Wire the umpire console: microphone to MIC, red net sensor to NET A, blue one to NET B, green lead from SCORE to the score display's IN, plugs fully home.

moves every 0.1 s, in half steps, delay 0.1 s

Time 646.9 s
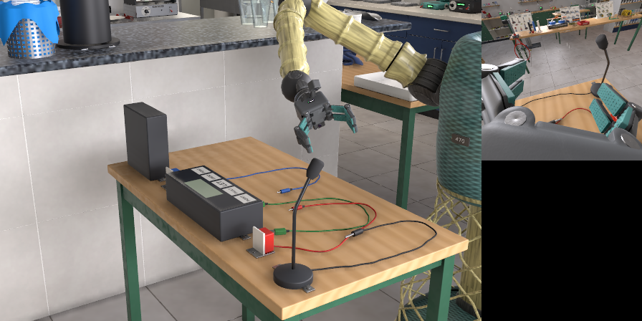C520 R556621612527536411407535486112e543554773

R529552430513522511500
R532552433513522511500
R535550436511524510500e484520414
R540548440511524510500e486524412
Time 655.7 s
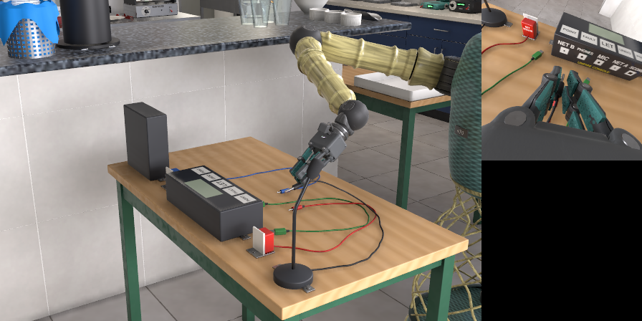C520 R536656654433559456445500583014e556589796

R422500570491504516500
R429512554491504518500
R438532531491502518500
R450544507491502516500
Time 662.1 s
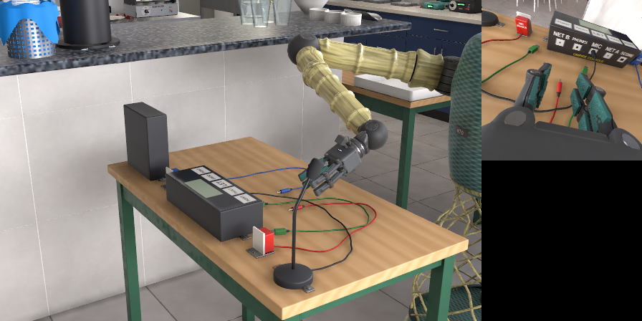C520 R549664654422547460454500589046e553593782

R498504498500500500485
R486518497500498500500
R474534495500494500500
R470540496500494500500
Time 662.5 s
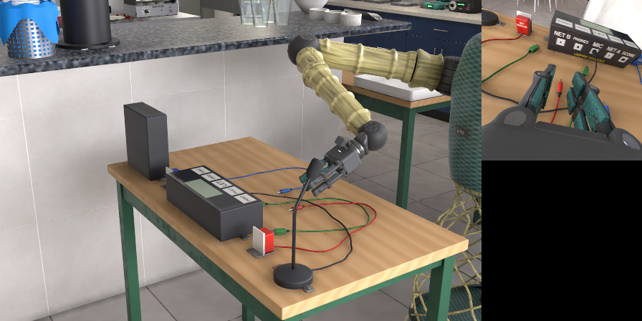C520 R548666654422547460454500589031e553594782

R474536495498494500500
R484534495
R488528499
R494516500
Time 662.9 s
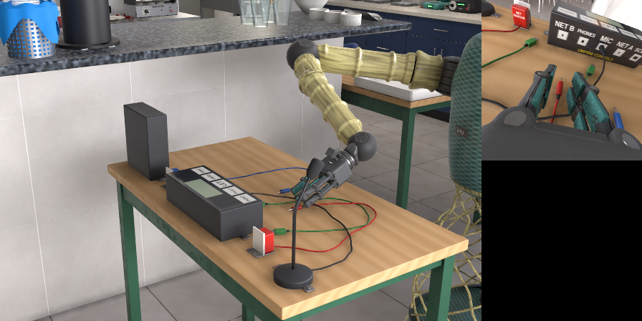C520 R543674653423547456450500587031e552600784

hold
hold
R500500500500500500469
R500500498
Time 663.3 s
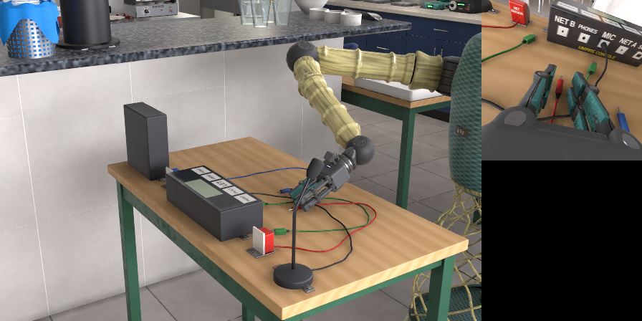C520 R542676653423547456450500587031e552601784

hold
hold
hold
hold
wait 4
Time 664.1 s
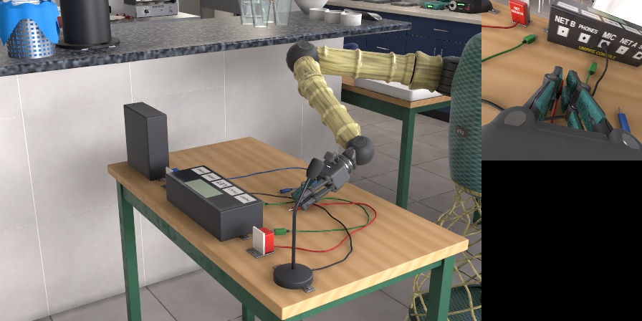C520 R542676652423547456450500587010e552601783

R500486502
R496462506
R487438511502500498500
R477420519504500496500
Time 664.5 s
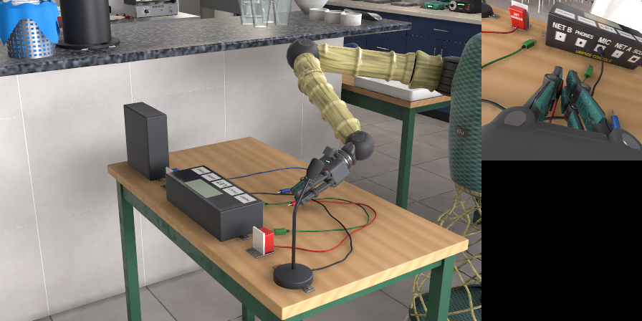C520 R541671653423547456451500587010e553599785

R458428534507498488500
R437456553511498481500
R424480564511496481500
R420490568507496488500
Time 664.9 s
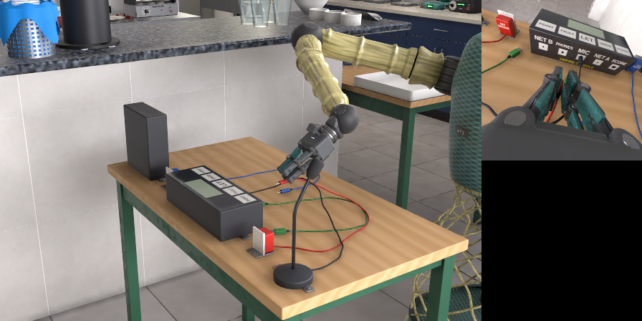C520 R528659664430558459449500586010e558585801

R418492568500498498500
R418494566493498510500
R423508552491498516500
R434530526491498516500
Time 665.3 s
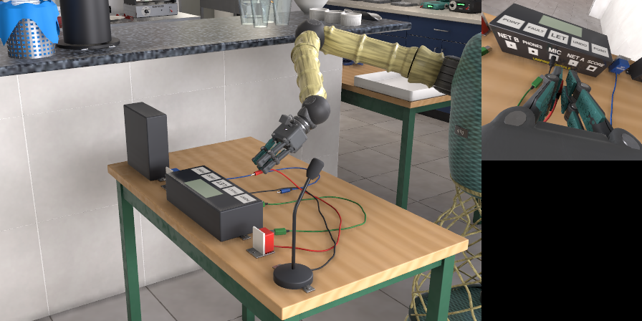C520 R510658677429554456447500585010e562588817

R450546501493498514500
R465548488495500510500
R481536487498500506500
R494516492
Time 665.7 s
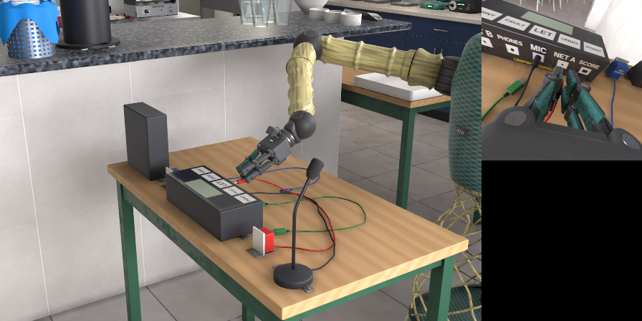C520 R502666677426548454447500585010e561596817

R500504496500500502500
R502500496
hold
R494498494
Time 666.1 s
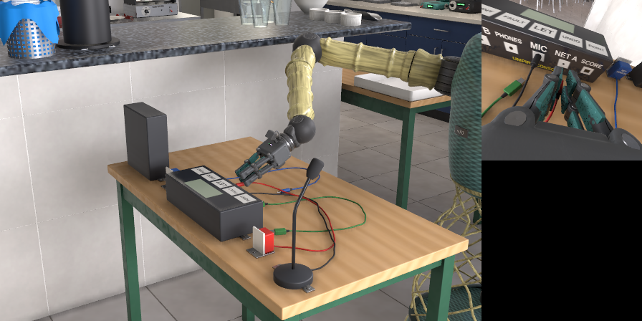C520 R502668676425547453447499585010e560598815

R481498487
R475500483500498500500
R479500483
R483498487
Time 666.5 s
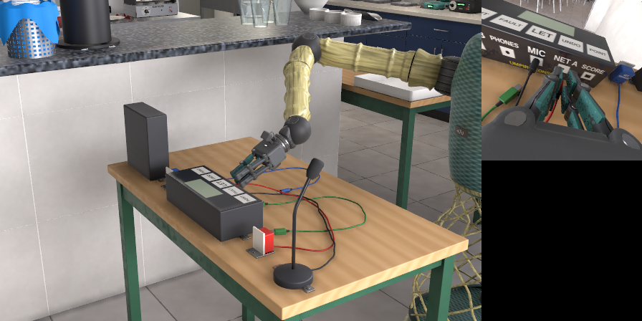C520 R497668673426547453446499584010e559598812

R485498489
R485500489
R485500489
R488498491
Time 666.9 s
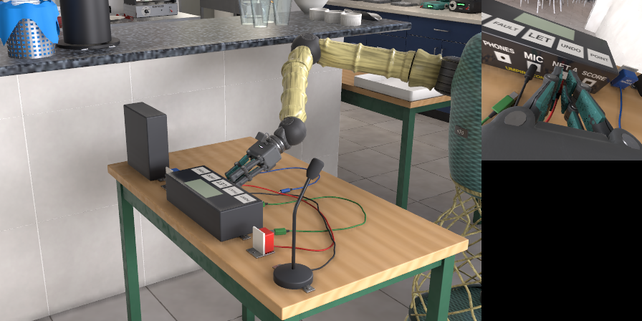C520 R494668671426547453446499584010e558598809

hold
hold
hold
R492498494
R487498489
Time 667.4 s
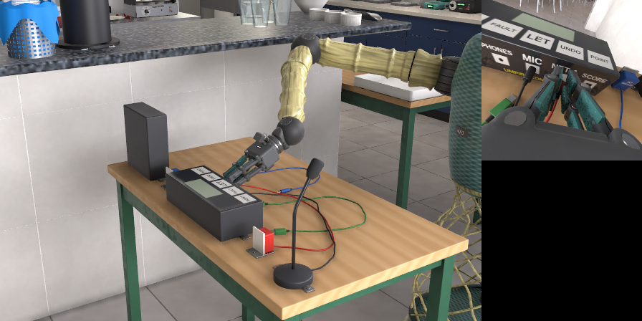C520 R493668671426548453446499584010e558598809

R483500487
R483500487
R483500489
hold
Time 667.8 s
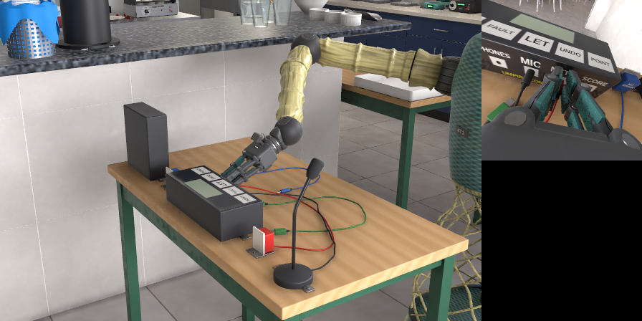C520 R491668669426548453446499584011e557597806

hold
R496498498
R500498500
hold
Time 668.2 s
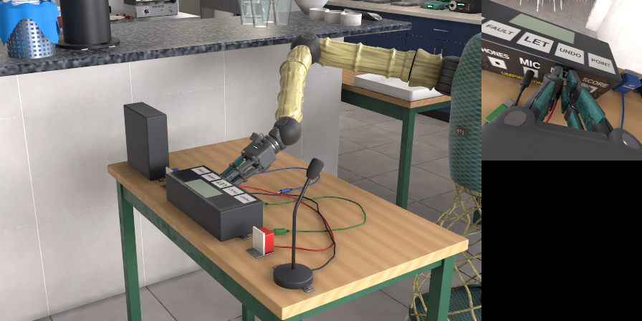C520 R491668669426548453446499584011e557597807

hold
R500498500500500502535
hold
hold
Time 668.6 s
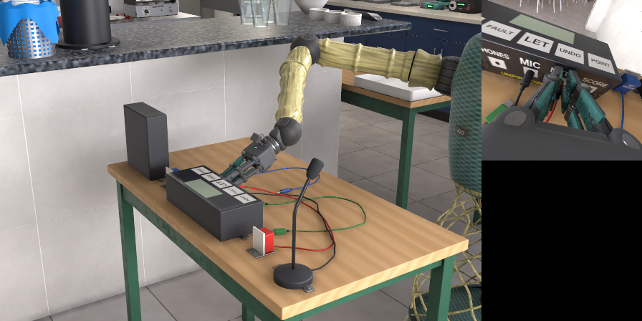C520 R491668669425547453446499584019e557598807

hold
hold
hold
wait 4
R510480505
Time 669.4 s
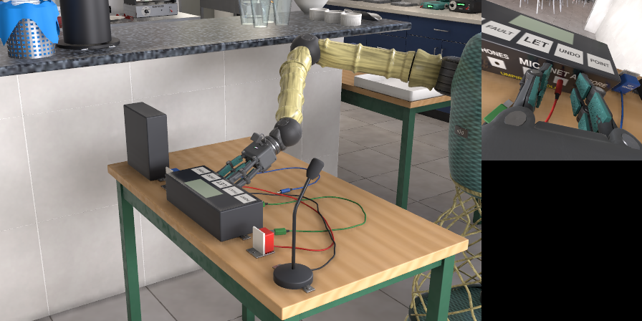C520 R491668669425547453446499584046e557598807

R520458509500500498500
R537440516502500496500
R555442521504500492500
R573460524507502486500
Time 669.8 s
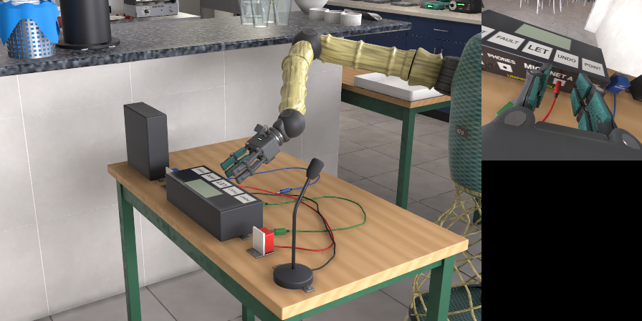C520 R495660672426548453446499584046e559592811

R587484529511502483500
R595498529511502483500
R595502529507504486500e515482525
R595504529e513496525
